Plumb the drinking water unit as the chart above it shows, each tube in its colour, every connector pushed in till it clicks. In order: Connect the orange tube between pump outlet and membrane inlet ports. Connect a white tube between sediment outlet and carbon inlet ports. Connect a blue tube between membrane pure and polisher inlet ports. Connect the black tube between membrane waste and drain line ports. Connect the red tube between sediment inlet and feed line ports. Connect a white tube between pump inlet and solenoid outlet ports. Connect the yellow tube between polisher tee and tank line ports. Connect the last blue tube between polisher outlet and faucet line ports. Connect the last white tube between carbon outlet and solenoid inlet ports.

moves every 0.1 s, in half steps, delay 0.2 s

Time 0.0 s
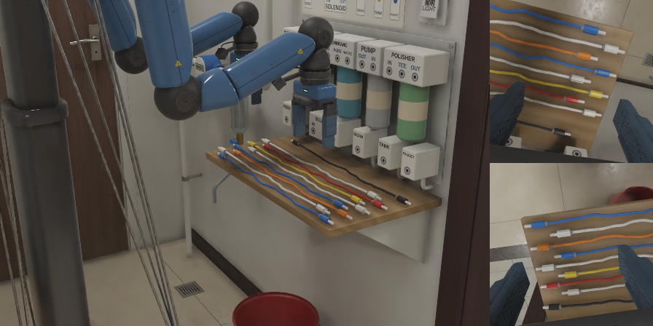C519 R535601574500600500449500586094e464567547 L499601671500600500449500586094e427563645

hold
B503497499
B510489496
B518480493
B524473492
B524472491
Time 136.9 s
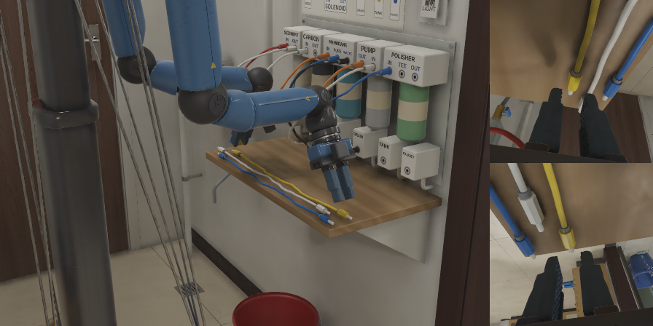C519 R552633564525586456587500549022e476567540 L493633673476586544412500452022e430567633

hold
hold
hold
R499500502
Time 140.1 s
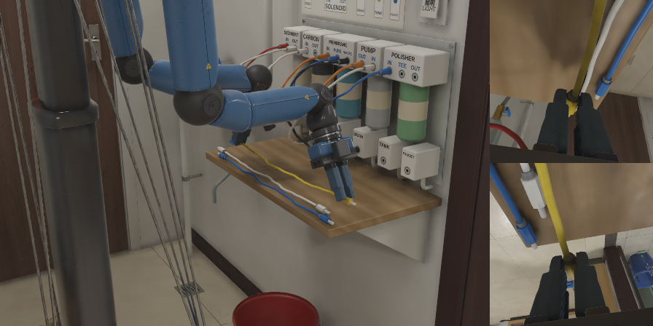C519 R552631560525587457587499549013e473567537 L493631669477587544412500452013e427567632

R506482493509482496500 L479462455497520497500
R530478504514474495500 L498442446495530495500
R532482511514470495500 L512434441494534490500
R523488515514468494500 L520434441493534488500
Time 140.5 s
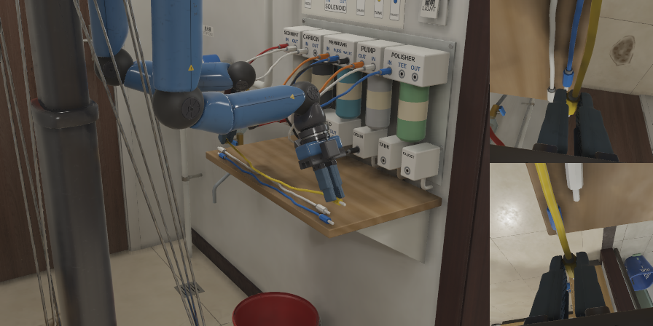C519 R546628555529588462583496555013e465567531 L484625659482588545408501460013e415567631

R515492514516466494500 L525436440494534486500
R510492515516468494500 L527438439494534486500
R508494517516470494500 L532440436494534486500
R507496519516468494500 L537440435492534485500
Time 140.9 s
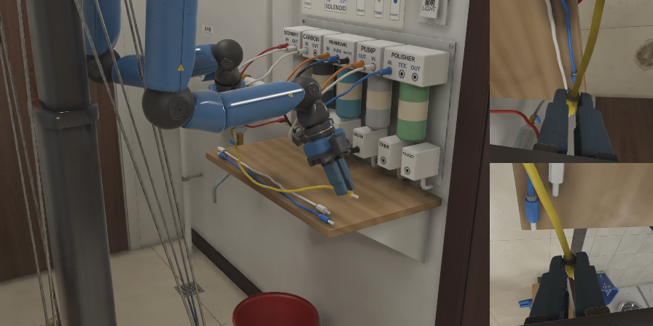C519 R552625557539590480568486572013e460566529 L488611646501590543402509485013e408567633

R507496519516468496500 L545438434491534487500
R507494519516470496500 L550438431493534488500
R507496521516470496500 L557440431492534490500
R508496525516468494500 L563440430492534490500
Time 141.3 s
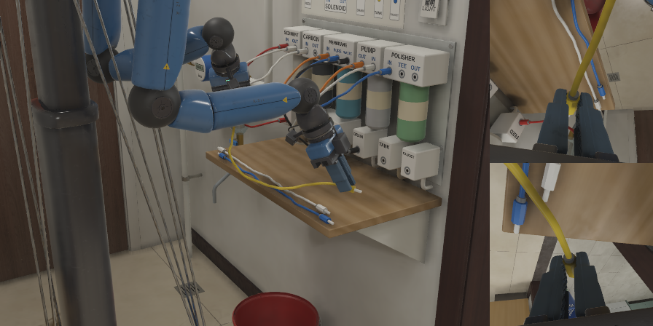C519 R553624561545589499550476583013e454565529 L494599633519591537402518507013e410567634

R507496527514468494500 L569440432492532492500
R507496527514470495500 L574442433492532492500
R508496529514472495500 L578446434493532494500
R507496533514472495500 L582450437497530495500
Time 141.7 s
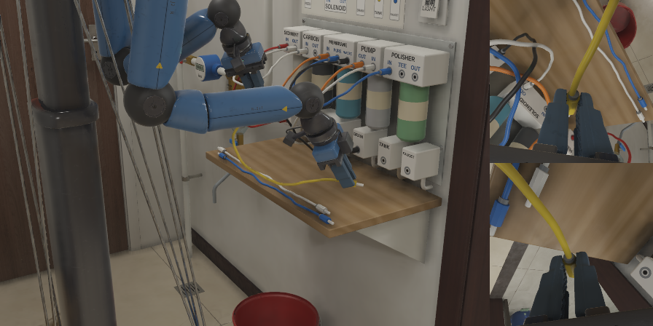C519 R555623566546586522526463589013e452565530 L509584616536590523409527533013e422567630

R509496536514470495500 L585454440497530495500
R511496536513470497500 L588458443499530496500
R512498541513470497500 L593464449502528494500
R512500545516470496500 L596472452505528495500
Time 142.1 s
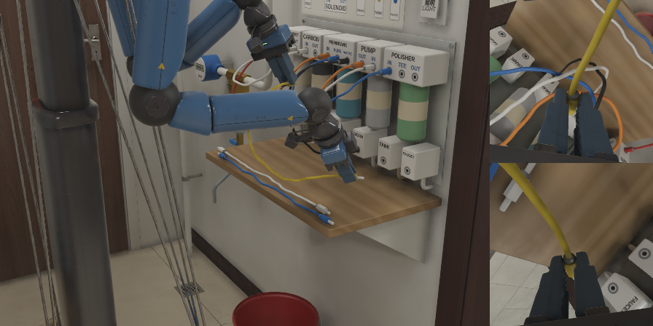C519 R557622574542581541505453588013e455566533 L527573602543590511421532552013e440565622

R517500550516468496500 L601480457508530494500
R520502555516468496500 L604490462510530492500
R525504559516470496500 L603498472513528491500
R528506556513472497500 L596504483515524492500
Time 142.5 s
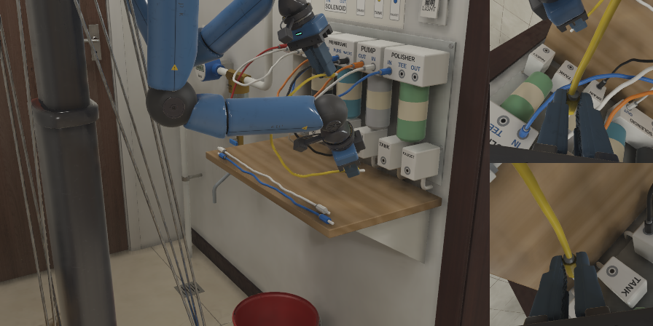C519 R560622583532575558483444581013e463567535 L548567591548588505435531569013e458558615

R530504548511478499500 L582508496512518493500
R531502540506486500500 L567508506508512494500
R527500528504492499500 L549506511505508495500
R522498518 L530504510
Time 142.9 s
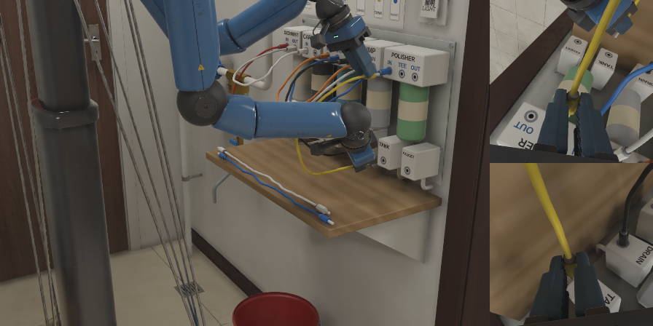C519 R566623595521567571467437570013e478567538 L569567587553585504451527583013e470550611

R512498510 L512502508
hold
L498498499
hold
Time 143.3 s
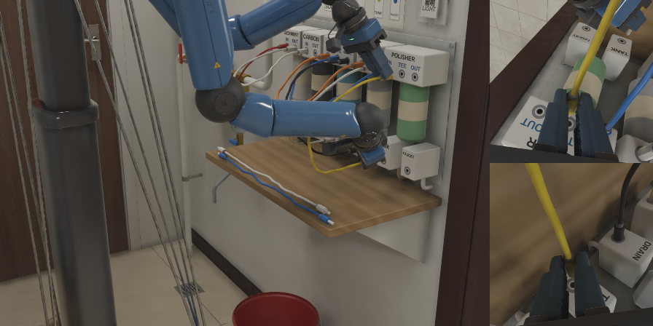C519 R571624600518566573464436567013e485566539 L577568589554584504454525585013e474547611

hold
hold
R510504501 L508500510500502500500
R522506502 L514502518
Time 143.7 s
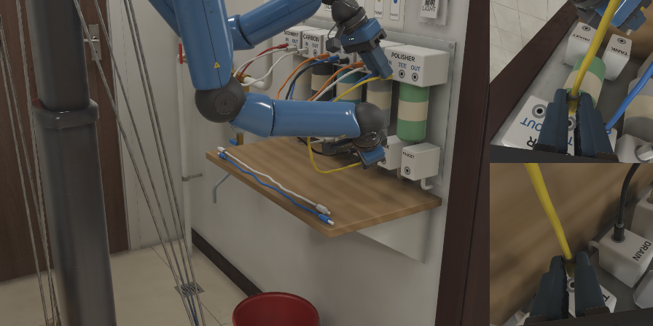C519 R571624600518566573464436567013e485566539 L577568589555584504454526585013e474547611

R523504506 L511502513
R520502510
R520500512
R522498512
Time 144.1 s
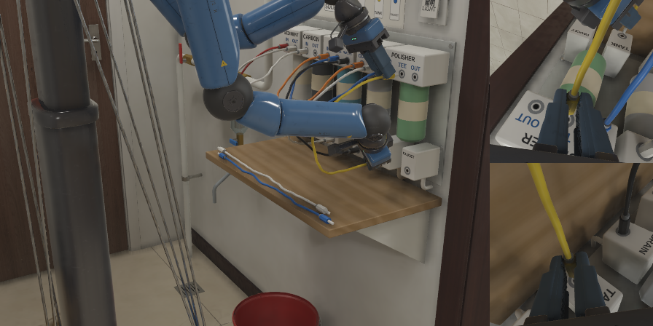C519 R575625601518566573464436567013e489566540 L579568591555584504455526586013e475546612

R527496514501502496500
R533496517
R538494521
R547492523502504494500
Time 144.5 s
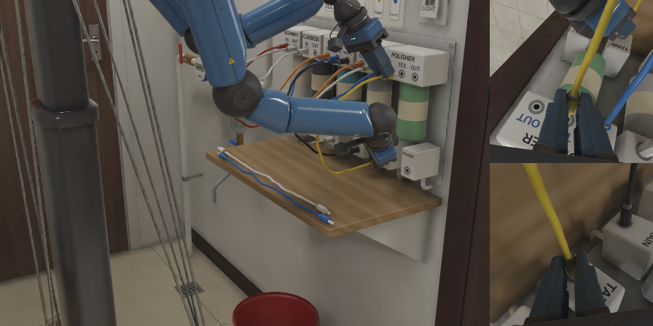C519 R579625603518566573464436567013e494565542 L578568591555584504455525586013e475546612

R544492522
R536492518
R516496509504504495500 L518506511
R502500501503502497500 L525506515
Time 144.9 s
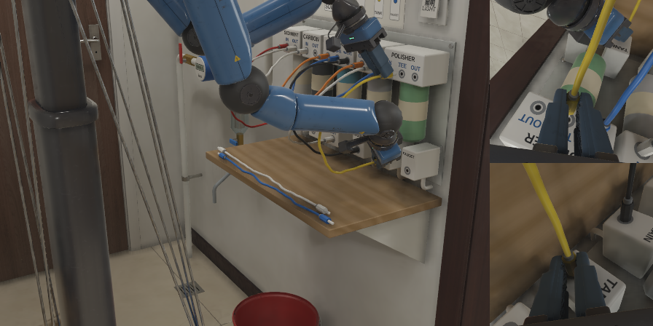C519 R581624604516567572464436567013e498563543 L577568590555583504455525586013e475546612

R498500499501502498500 L527502516
L523500513
R501502502 L525498513501500496500
R505502504 L531498517
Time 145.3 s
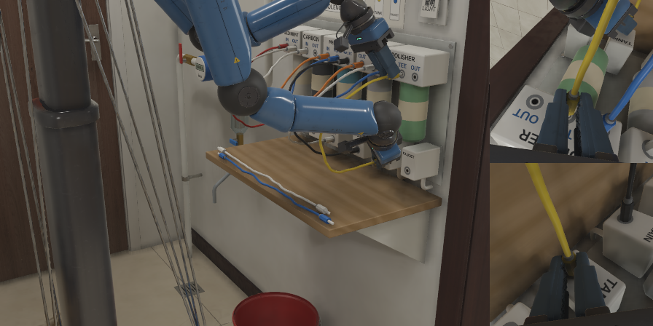C519 R581624604517567573464436568013e496564542 L582569593554584504455525586013e477545613

R507504506 L538498521501498496500
R507504506 L545496525502498494500
R507504504502500501500 L546496523503498490500
R505504504 L533498517
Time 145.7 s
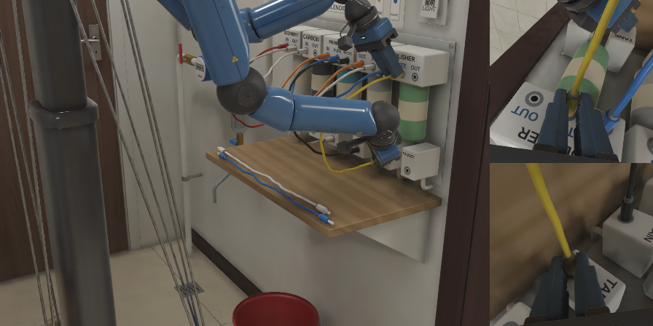C519 R581624604519566572464436568013e497564543 L584568594553585503455525586013e480542613

R500502500 L516498509502498494500
R495500496499498502500 L498498499499500496500
L495498496499500498500
hold
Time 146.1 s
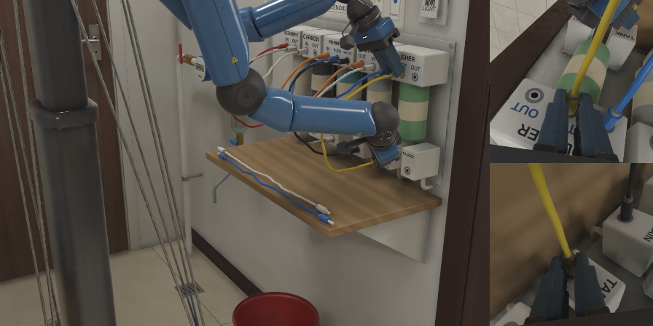C519 R581624604519566573464436567013e496564542 L585568595553585503454525585013e481542614

hold
hold
R496500499500500500510 L498498499500500500510
R496500499500500500509 L496498499500500500509
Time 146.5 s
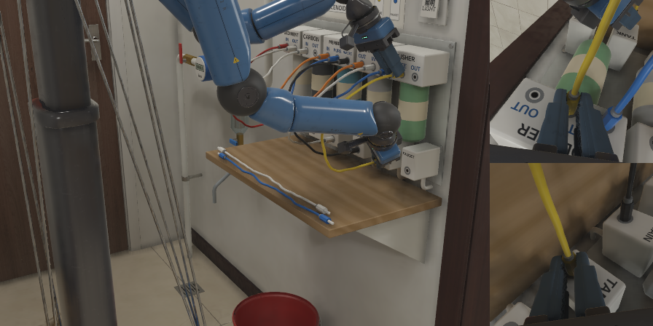C519 R581624604518566573464436567013e495564542 L585568595554584503455526585013e480543614

hold
hold
R498498499
hold
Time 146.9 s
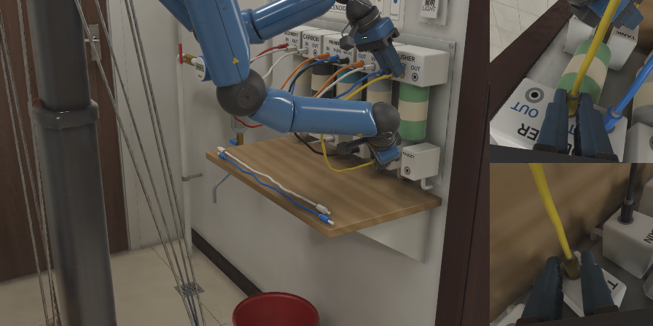C519 R580625603518566573464436567022e495564542 L585568594554584503455526585018e480543614

R498494491 L493492502
R496484476498502501500 L480478505500498500500
R489476456496506501500 L456466509498492499500
R482472437492512500500 L429462516496484499500
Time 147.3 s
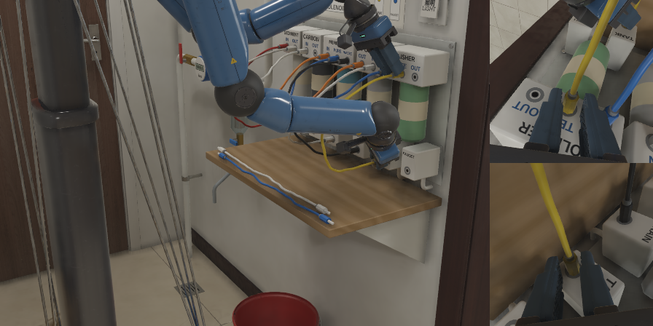C519 R580624602518566573464436568022e494564542 L583567595554584503455526585022e479543614

R471478426487518503500 L410466525494478498500
R466486426485522502500 L400478531494474498500
R463496430485526502500 L397492534494472500500
R462502435484528504500 L399506534494472500500
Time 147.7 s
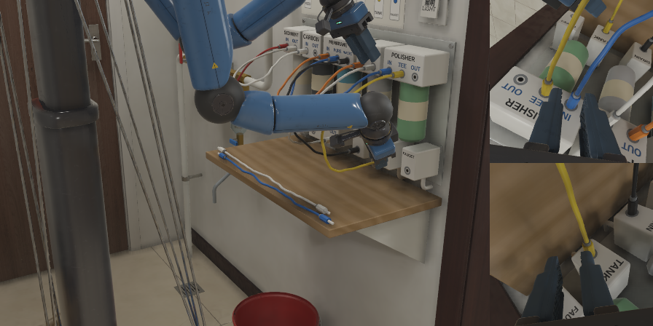C519 R575619588524572565472441576022e484566538 L568560599554584507445529578022e472550615

R460508443482528503500 L401518535496470501500
R456512448483528502500 L401528535498470501500
R451516453485528502500 L402534533499472502500
R448518456485530502500 L404542534499472502500
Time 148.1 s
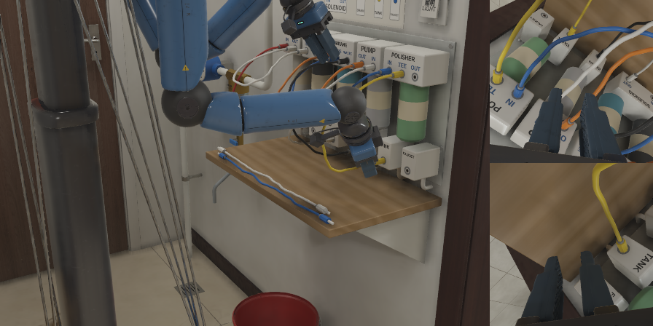C519 R566620574535580550490450586022e469567536 L546561606552584515430533563022e456559618

R448518463485530502500 L407548535499470502500
R449520467485530502500 L411554536501472504500
R450522470485530502500 L415558537500472506500
R452522472484532504500 L419562538502472507500
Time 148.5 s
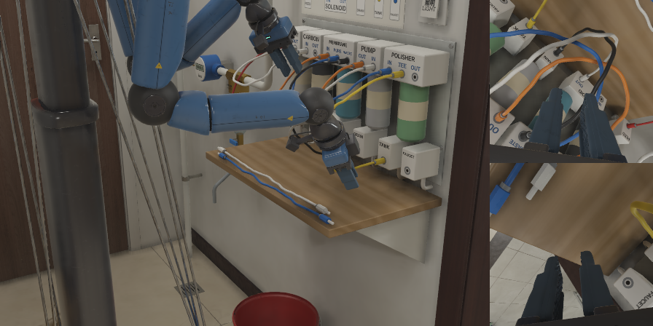C519 R555623565542585531511461591022e454565533 L525571613547585525417532546022e438565623

R453520477484532504500 L422564541502470507500
R456520480485532502500 L426566544502468507500
R460518481487532503500 L431568547502468509500
R466516482486532505500 L436570551504468509500
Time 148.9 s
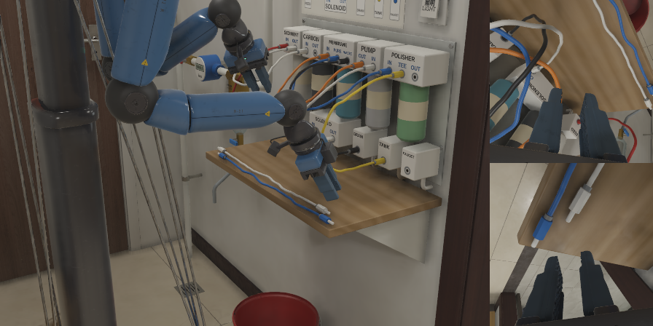C519 R544628559545589511534472590022e444562527 L507585622537586535408528527022e421567630

R473512486486534505500 L445570555503468511500
R480510490489534503500 L452570559503466513500
R486508492489532503500 L460568562503466513500
R489506493489532503500 L466568563503468513500
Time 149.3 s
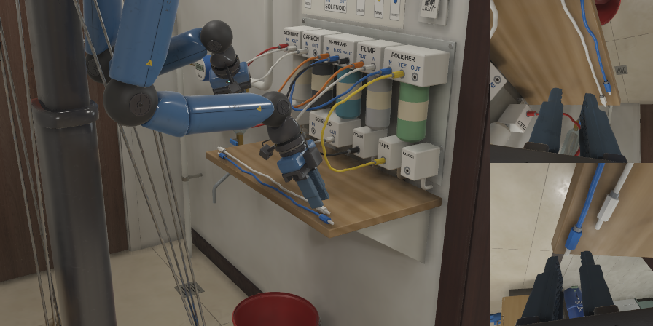C519 R537631556543590490556482581022e445562520 L494600634520588544402521504022e410567635

R491504495489532503500 L469568566501468513500
R495502496489532503500 L472568571501466513500
R498502499489530503500 L478566571503468513500
R503502505488528505500 L483562568503472511500
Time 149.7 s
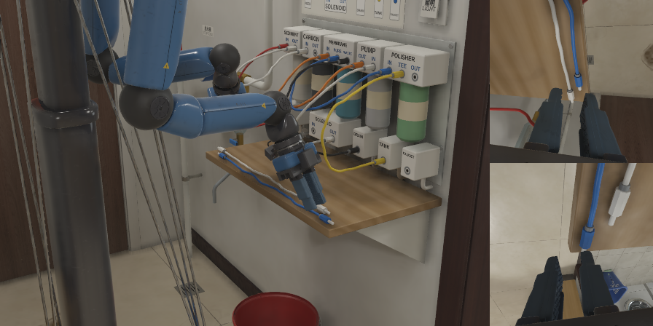C519 R535632554537589473574489566022e452564520 L487615648499588547403511479022e408566633

R512500510490522506500 L489554561502476509500
R521500514492518506500 L492544552500480508500
R522500517495512505500 L496530538498484506500
R520498516497508503500 L497518524499488504500
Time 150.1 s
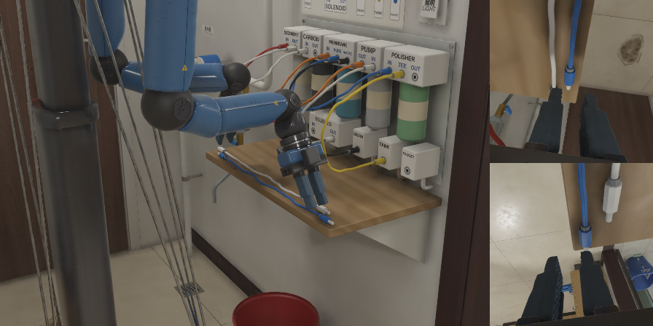C519 R536633555529587461585496553022e461566526 L483627661484587547408504461022e413567630

R516498511 L498510514499494502500
L498502506500498500500
hold
L501498498
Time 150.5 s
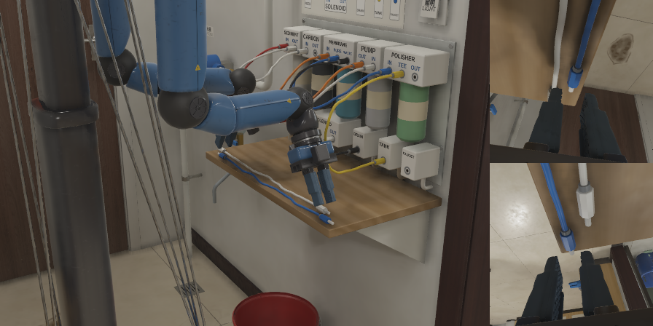C519 R541633559524587456588500547022e467567532 L482633668476587544412500452022e418567631

hold
hold
R499512502 L500512500
R499524502 L500524500
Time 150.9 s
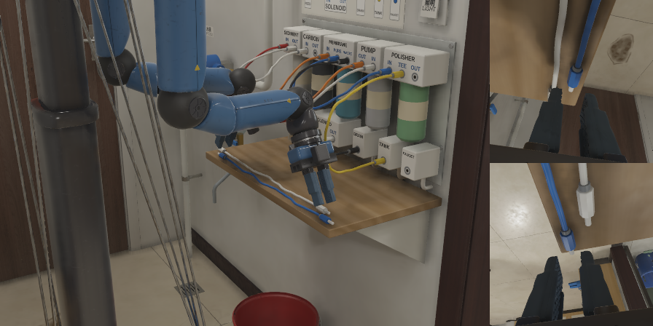C519 R541633558524587456588499547022e468567532 L482632667476587544412500452022e418567630

R500532500 L501532498
R500534500 L501532498
R500528500 L500526500
R498518499 L500518500
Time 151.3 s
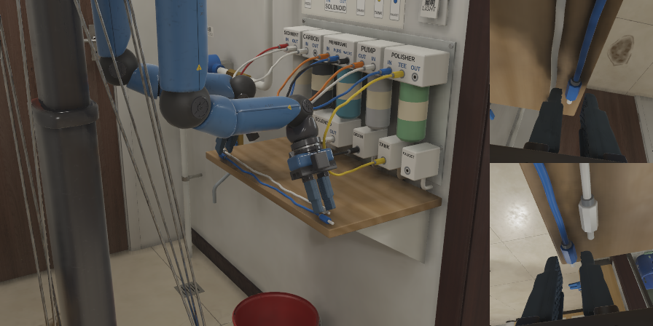C519 R541638559524587456588499547022e468567533 L482638667476586544412500452022e419567631

R498508499
L500506500
hold
R501500502499500502478 L500506500499500502478
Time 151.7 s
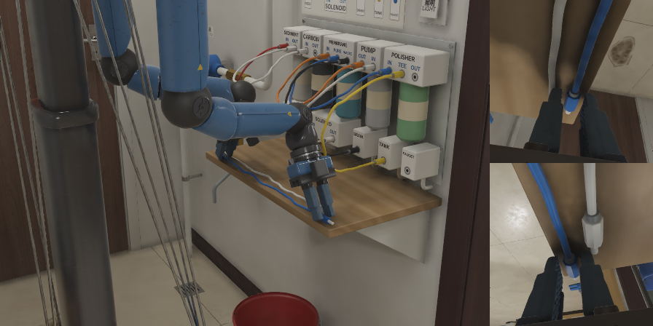C519 R540641558524587456588499547022e469567534 L482640667477586545412501452022e420567631

hold
hold
hold
hold
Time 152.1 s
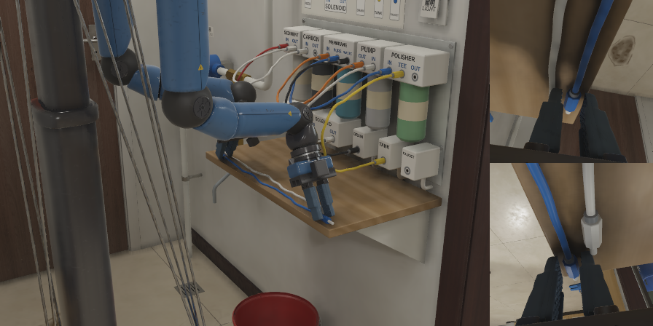C519 R540642559523587456588500547022e469567534 L483640667476586545412501452018e420567631

hold
hold
hold
R500478500 L496484499
R501456498 L495462496498502501500
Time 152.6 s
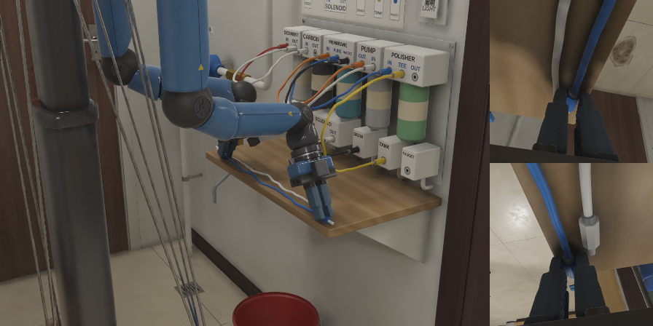C519 R540642559523587456588500547013e469567534 L483640668477586545412501452013e421567631

R500450492502498499500 L498446493499504498500
R498456483505494497500 L498438483499508496500
R497474472512486495500 L498438462496518493500
R497492464516478494500 L501438444493526488500
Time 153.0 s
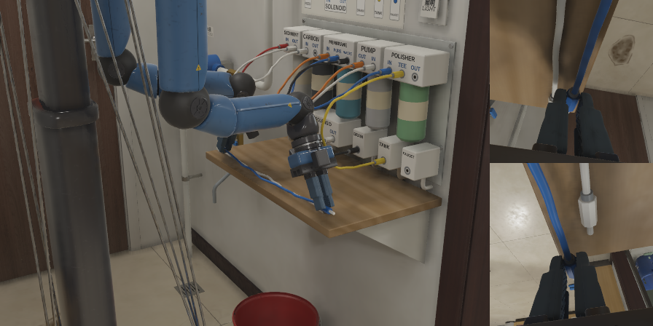C519 R541634558524587457588499548013e467567532 L482634667478587544411501454013e418567630

R502500471516472494500 L508436432491532487500
R506500487512470493500 L518432428491534489500
R507500496508468494500 L527434426491534489500
R508498500505468495500 L535436425491532489500
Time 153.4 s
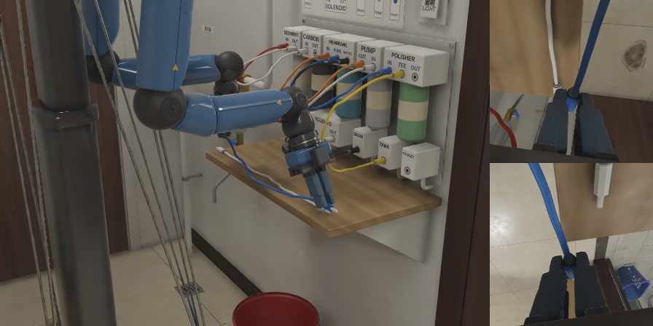C519 R540631552532590471579491560013e456565526 L483620656493590543405507470013e407566631

R509498505505468497500 L544438423491532489500
R511498505505466497500 L549438422491534489500
R513498506507466496500 L552438423491534487500
R514498508507468496500 L554436424491534487500
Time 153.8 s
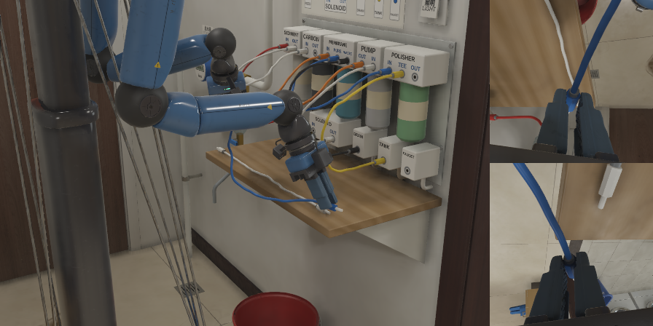C519 R542631552541590485562485577013e449563524 L490605639510592537401514494013e407566633

R516496511505470497500 L558438427492534490500
R517494513505470497500 L561440428492534490500
R521494514505472497500 L565440429491532489500
R523494515505472497500 L567440431491532489500
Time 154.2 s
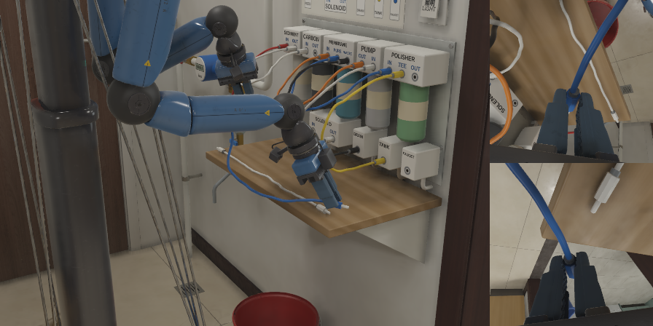C519 R545630554545589499541480589013e445563526 L502591623527593527404523519013e416567632

R524496517504472499500 L569442432492532490500
R524496519506472500500 L571444432492532490500
R525494521506472500500 L574446435492532490500
R527492522507472498500 L578450436494530490500
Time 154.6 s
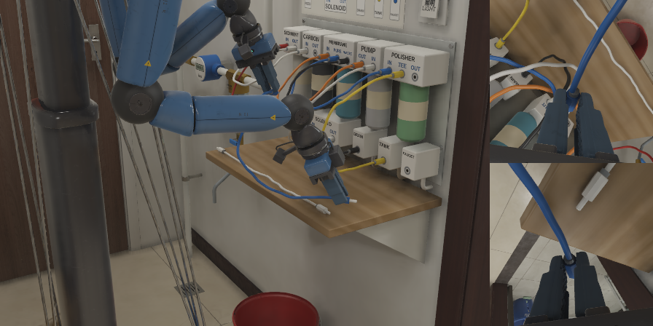C519 R550629557545588513521476595013e447564530 L516578607539591513414531540013e431567626

R532492526507470498500 L582454437496530491500
R534492528507470498500 L585460440496530491500
R537492531509470498500 L590470446499526489500
R538492533509468498500 L594480451503524488500
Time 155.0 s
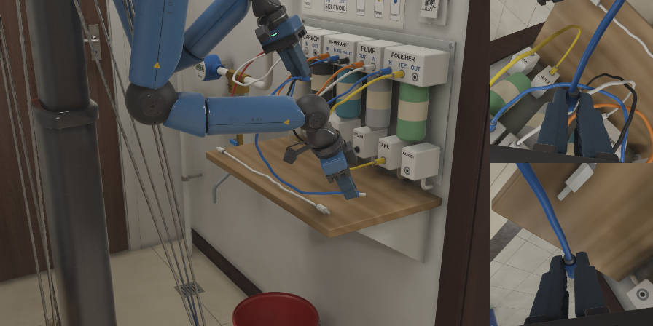C519 R556628562542587527500471596013e454565533 L533567593547588499428539557013e447563619

R544490537511468497500 L599492457506522487500
R545490539511470497500 L601502464506518485500
R547492540511472499500 L598512475508514486500
R549492541509474498500 L593516486510512486500
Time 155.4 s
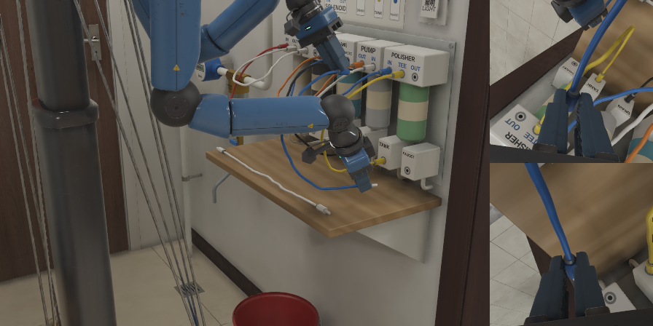C519 R565626569536583542477464590013e466567536 L554563582553585492443542570013e461556613

R546492536507480498500 L580518497509508490500
R540494530504488499500 L563516505507504491500
R531496523504494499500 L545510510
R522498517 L528504512501500496500
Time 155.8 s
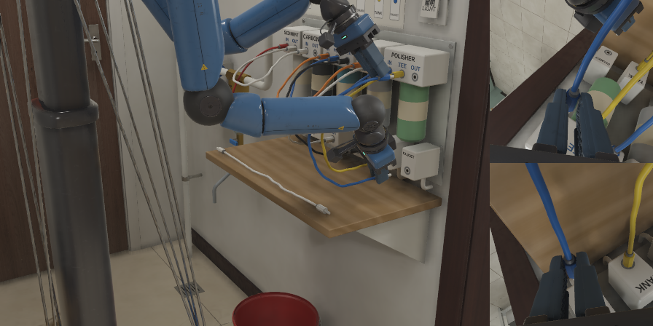C519 R576625578528580554460459582013e481567537 L574566578559580492454542578013e471549610

R510498509500498500500 L512500508
hold
hold
R501500498
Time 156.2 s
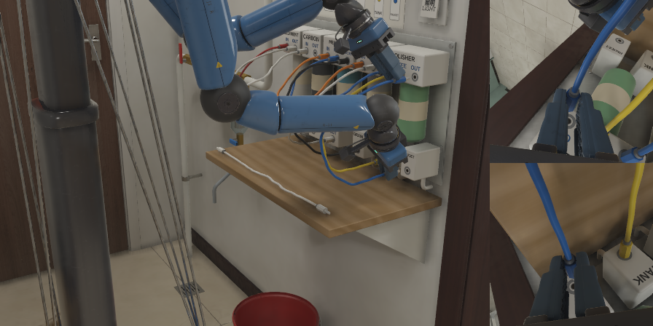C519 R581624582526579556457457580013e488566538 L582567580561579493455542579013e475546610

hold
L499500502
R510502501 L506502510
R520504501501500498500 L510502515500502500500
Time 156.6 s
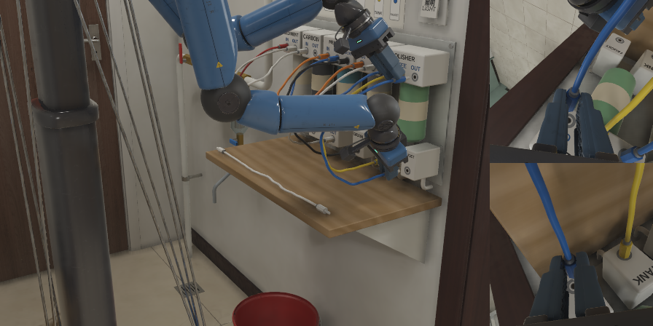C519 R581624582526579556457457580013e488566538 L582567580561579493455542579013e474546610

R524502504 L509500511
R520500510
R522498512501502498500
R522498512
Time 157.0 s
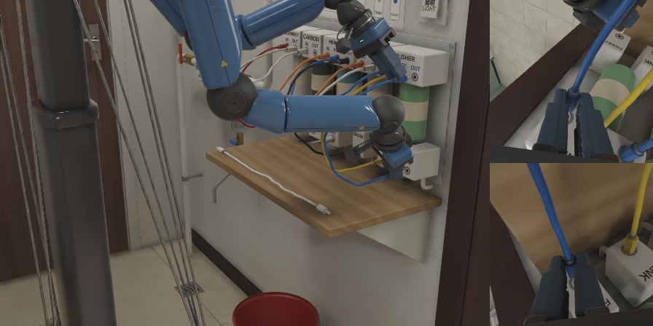C519 R585625582526578556457458579013e491565539 L583567582561579492456542579013e475546611

R523496513
R533494517501502496500
R542492520
R549490524504504493500
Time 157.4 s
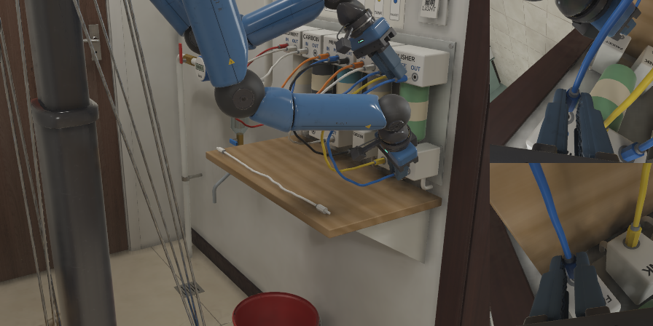C519 R588625584526579556457457580013e495564540 L583567582562578492456542579013e475546611

R548490523505504491500
R538494519 L511506507
R517498507502502494500 L518506511
R502502499501500496500 L523506515
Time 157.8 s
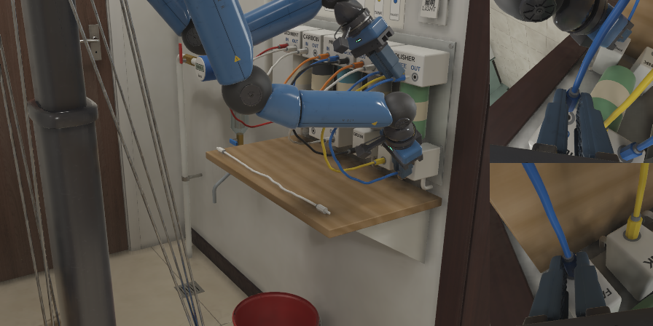C519 R590624585525579556458457580013e499563541 L582567581562578492456542580013e475546611

R498502499 L527504516500498500500
R499502502501500498500 L525500513501498498500
R503504505 L525496513
R505504505501500498500 L531496517501498496500
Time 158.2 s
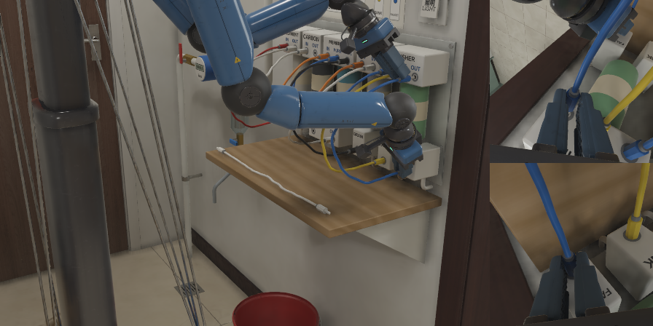C519 R590624585526579556457457580013e497564540 L586568584561579493456542579013e477545612

R507506506 L538498521
R509506507 L543496524502498494500
R507506504500500500500 L545496525
L535500518
